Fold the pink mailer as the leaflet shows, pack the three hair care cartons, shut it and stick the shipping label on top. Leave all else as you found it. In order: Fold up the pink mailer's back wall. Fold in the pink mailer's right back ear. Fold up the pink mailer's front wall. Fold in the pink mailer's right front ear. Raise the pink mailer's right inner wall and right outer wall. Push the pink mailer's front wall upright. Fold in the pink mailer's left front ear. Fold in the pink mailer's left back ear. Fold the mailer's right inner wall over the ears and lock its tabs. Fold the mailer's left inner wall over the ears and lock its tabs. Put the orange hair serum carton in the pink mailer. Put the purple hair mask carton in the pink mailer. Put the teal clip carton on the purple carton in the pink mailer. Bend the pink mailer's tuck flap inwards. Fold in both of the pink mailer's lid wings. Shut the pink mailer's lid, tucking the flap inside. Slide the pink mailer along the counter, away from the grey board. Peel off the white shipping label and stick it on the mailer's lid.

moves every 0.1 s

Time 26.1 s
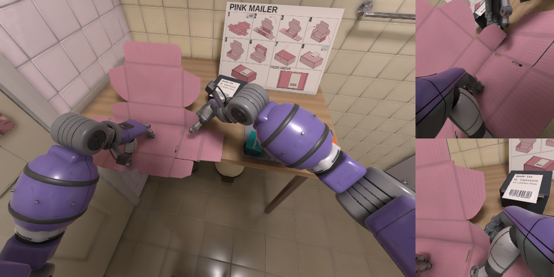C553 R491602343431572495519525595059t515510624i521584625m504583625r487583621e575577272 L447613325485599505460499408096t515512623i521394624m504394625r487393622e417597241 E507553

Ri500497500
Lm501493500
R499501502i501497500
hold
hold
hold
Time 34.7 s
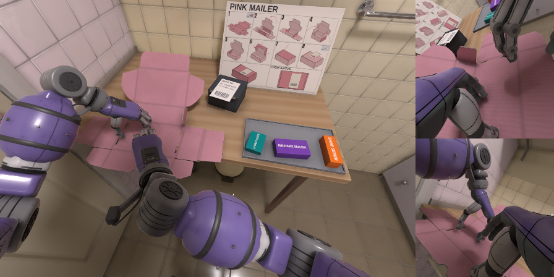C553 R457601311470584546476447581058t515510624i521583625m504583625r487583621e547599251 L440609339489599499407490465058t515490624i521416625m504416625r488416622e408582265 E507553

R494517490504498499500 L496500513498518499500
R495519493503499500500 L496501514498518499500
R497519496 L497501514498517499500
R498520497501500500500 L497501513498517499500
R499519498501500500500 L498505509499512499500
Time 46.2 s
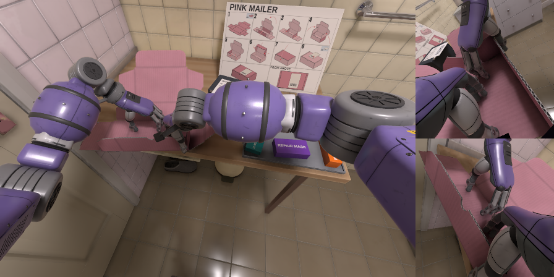C553 R477612332503600495446506584074t515504625i522594625m505590624r487586621e560550293 L449612346494600499401494487061t515490624i522412626m503414625r488416622e415579278 E507553

R509512499m499499501r500499500
R503512499t500503500i499493500m499498501 L500509500i500499500m500494502
R501512499t500506500i499491500m499498501 Li499501500m500496502
R501512499 Li499502500
Rt500503500m500498501r500498500 Li499504500m500498502
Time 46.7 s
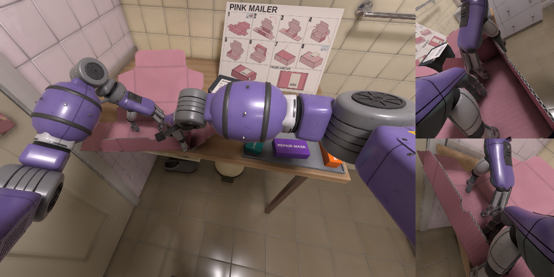C553 R477612333503600495446506584068t515507624i521592625m504587624r487585621e560550292 L449612346494600499401494487063t515490624i521411625m504413625r488416622e416579278 E507553

Rr500497500 Li499504500
Rt500499500i500494501 Li500505500m501499502
R503512497497500498500m500500501 L497494500498499503500i500505500
R503513497499500499500t500499500 L494473501498497503500m501500502
R503513496500500499500t500499500 L491457503499493501500i500501500m500503500
R504513496500500499500 L488456503500490500500m499504499e487484505
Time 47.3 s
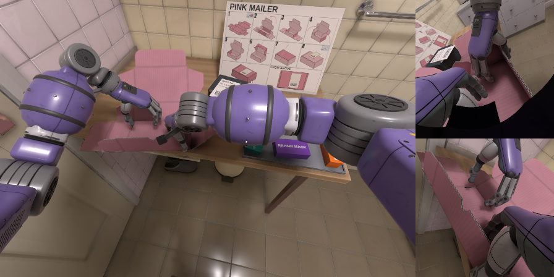C553 R477612332501600499446502584068t515506624i521591625m504587624r487582621e562551291 L447601346493600497402492482060t515490624i521417625m505413627r488416622e414576280 E507553

R503513496500500500500e502503499 L487469502500486499500m499503498e484489497
R503513496500500500500 L489484500500484497500m500502499e486498490
L491495497501483496500
R503512497i500496500 L491497497501482496500
L491498497501483496500
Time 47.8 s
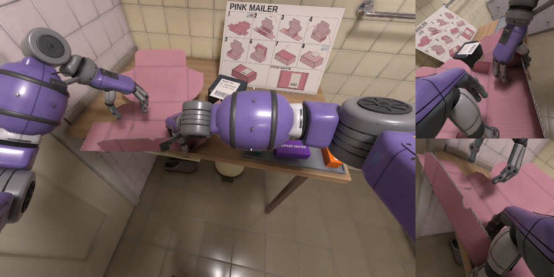C553 R477613332498600503446496584069t515505624i521592625m504587624r487582621e564552291 L442592345499600497411498454058t515490624i521417625m504416625r488416622e407575274 E507553

L491498496501483496500
L491499496500483496500
Ri500495501 L490499496500482496500
L490498496501483496500
L490498495501483496500
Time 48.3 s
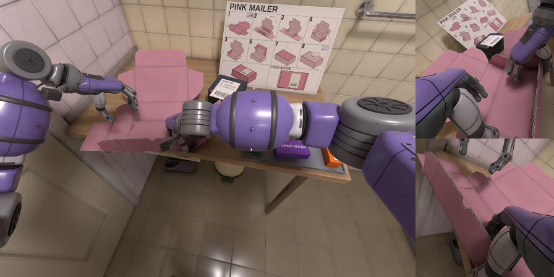C553 R477613332498600503446496584069t515505624i521592625m504587624r487582621e564552291 L437590343507600500431505427058t515490624i521417625m504416625r488416622e403579264 E507553

L490499494501483496500
L489499494501483496500
L489499494501483496500
L489498495501483496500
L489498494500483496500
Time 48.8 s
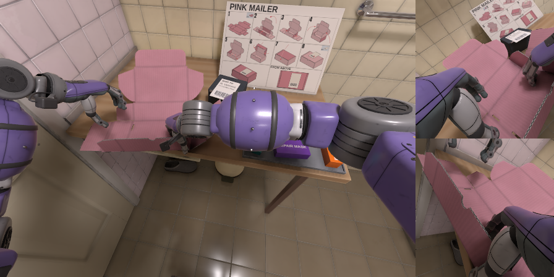C553 R477613332498600503446496584069t515505624i521592625m504587624r487582621e564552291 L431589339514599506459511409058t515490624i521417625m504417625r488416622e402583254 E507553

L489499493500483496500e506510486
L489500491501483496500
L488502488501483497500
L485507481500483498500
L483514472500482499500
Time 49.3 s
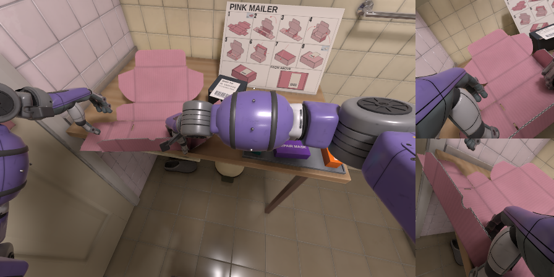C553 R477613332498600503446496584069t515505624i521592625m504587624r487582621e564552291 L424589332518598513492514401058t515490624i521417625m504417625r488416622e405590243 E507553

L488527479500487500500
L495542495499495500500
R502512498496500498500 L502535517
L507515535e507503528
L516503540498500500500e508500541
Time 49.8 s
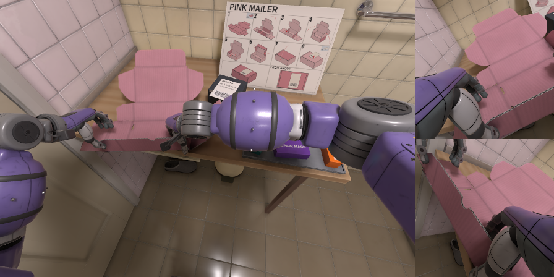C553 R477613332497600503446496584069t515505624i521592625m504587624r487582621e564552291 L422603334517598514503514401059t515491624i521417625m504417625r488416622e411595238 E507553

L526500535497500500500
L535500522496500500500t501498500
L540500509495500500500t502498500
L537501495494500500500t502497500
L530502483493500500500t503498500
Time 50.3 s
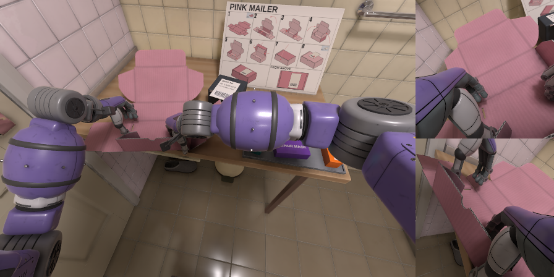C553 R477613332497600503446496584069t516505624i521591625m504587624r487582621e564552291 L440603342517598505503505400057t514489624i521417625m504417625r488416622e418595253 E507553

L518503484495500500500
hold
Rt499500500 L494492507498497499500t502504500
L483479520497493499500
L473469524497490499500t500504500
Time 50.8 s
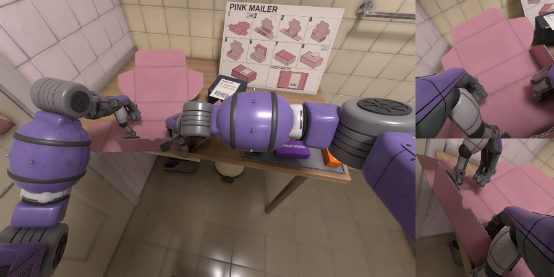C553 R477613332497600504446495584070t515504624i521592625m504587624r487582621e564552291 L442599342517598500508499400056t517488624i521417625m504417625r488416622e418593258 E507553

L468469518495489497500t499502500
L462477517496489494500
L457489521498489492500t499500500
L457500523500489491500
L460507523501490491500
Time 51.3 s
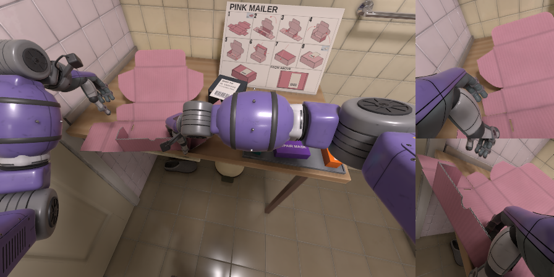C553 R477613332497600504446496584070t515504624i521591625m504587624r487582621e564552291 L422589352529596499527491404058t516490624i521417625m504417625r488416622e414585269 E507553

L471519521501492492500
L485533518501494493500
L496541515501495495500
L501541512501496497500
L513530508500498498500
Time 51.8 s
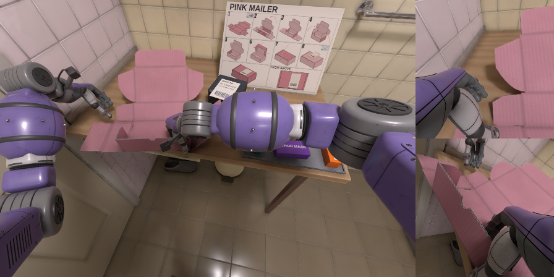C553 R477613332497600504446496584070t515504624i521591625m504587624r487582621e564552291 L414605361541591504536488408058t515490624i521417625m504417625r488416622e417587269 E507553

L527513504498500498500
L524497494494502499500
L512487483491505499500
L505482478490509499500
L508482476489511500500e494492507
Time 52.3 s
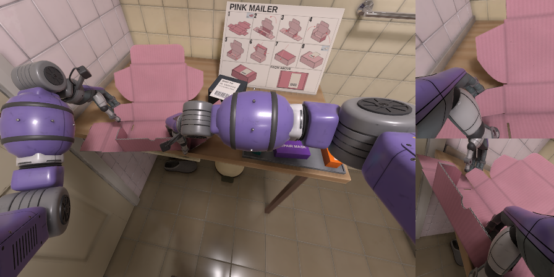C553 R477613332497600504446496584070t515504624i521591625m504587624r487582621e564552291 L423603355543590491530476408059t515490624i521416625m504417625r488416622e418587270 E507553

L518485479491513502500
L528491486495514504500
L533499494501512505500
L534506500507510506500i501503500
L527512504512508506500
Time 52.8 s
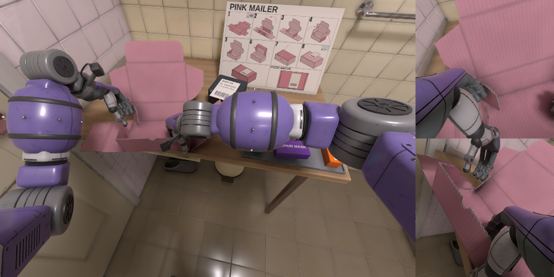C553 R477613332497600504446496584070t515504624i521591625m504587624r487582621e564552291 L437600348531593480511475404058t515490624i521417625m504417625r488416622e420588271 E507553

L518515507516506505500
L511517509518505503500
L507518509518505503500i500499500
L503513507512503502500
L501506503505501501500i500498500
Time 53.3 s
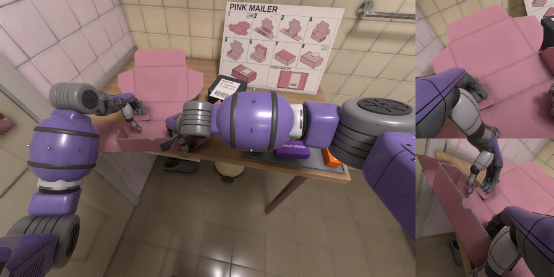C553 R477613332497600504446496584070t515504624i521591625m504587624r487582621e564552291 L443608352524597505503504400057t515490624i521418625m504417625r488416622e423595260 E507553

L498495499502503504500
L496484494501508510500
L494478491501511513500
L493476491502512514500
L493481495501513511500
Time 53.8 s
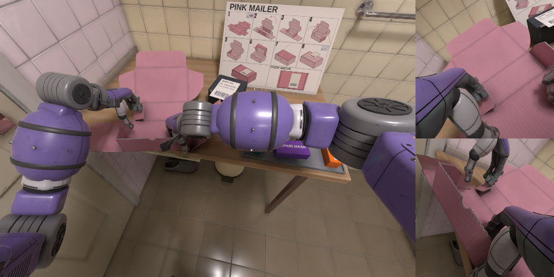C553 R477613332497600504446496584070t515504624i521591625m504587624r487582621e564552291 L440599349507600507487508401058t515490624i521417625m504417625r488416622e417591260 E507553

L493487500500515507500
L494493504499517504500
L494495506499518502500
L495498505500513501500
hold
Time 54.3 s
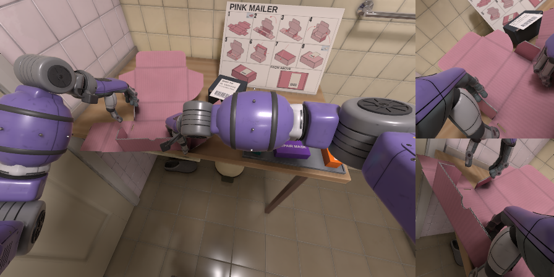C553 R477613332497600504446496584070t515504624i521591625m504587624r487582621e564552291 L437594350500600506459506409058t515490624i521417625m504417625r488416622e410585264 E507553

hold
hold
hold
L500502502
L500503502499500500500
hold
